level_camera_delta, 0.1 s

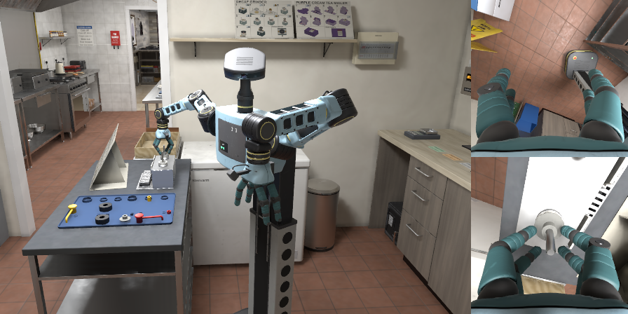R -407 665 2129, -2 100 0, -89 -2 -45, 34, tips 19 -26 131, 19 24 131, -19 22 130, -19 -21 130. L 61 452 941, 0 100 0, -55 0 83, 112, tips 19 66 131, 19 -66 131, -19 -66 131, -19 66 131. Base. Camera 820, 0 31 95, 100 -1 0

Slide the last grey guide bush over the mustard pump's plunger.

R500500500500500500498t500502500i500501500m500502501r500498501 L500500500 B500500500
